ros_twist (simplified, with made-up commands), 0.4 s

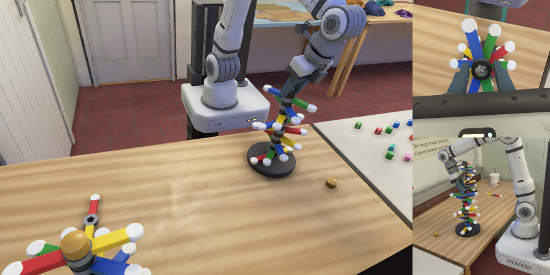R 420 69 1165, -36 -9 -93, -25 97 0, 40. Base. Camera 983 -379 1522, -73 26 -63, 30 95 5

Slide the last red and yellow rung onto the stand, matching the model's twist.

twist: {linear: {x: 0.076, y: 0.000, z: 0.056}, angular: {x: 0.02, y: -0.07, z: 0.01}}
gripper: {position: 0.047}
cmd_vel: {linear: {x: 0.000, y: 0.000}, angular: {z: 0.000}}
